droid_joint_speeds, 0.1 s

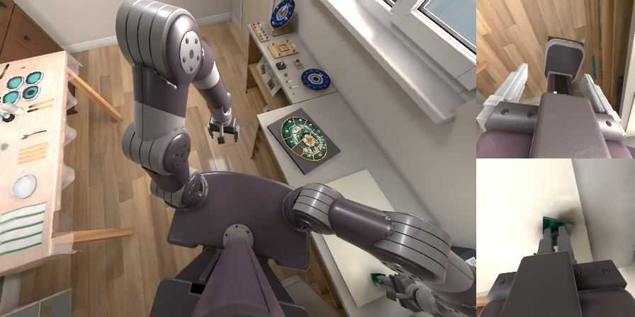R joints 114 53 39 50 0 38 -43, -134 -621 792, 1 1 -100, -95 -32 -1, 12. L joints -13 15 15 131 0 19 13, 325 126 965, 0 0 -100, 0 -100 0, 94. Torso joints 736. Base. Camera -5 7 1586, 36 6 -93, 17 -99 0

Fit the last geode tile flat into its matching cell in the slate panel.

[0.01, -0.19, 0.02, 0.11, 0.00, 0.05, -0.02, 1.00, 0.01, 0.00, 0.00, 0.00, 0.00, 0.00, -0.01, 0.00, 0.001, 0.000, 0.000, 0.00]
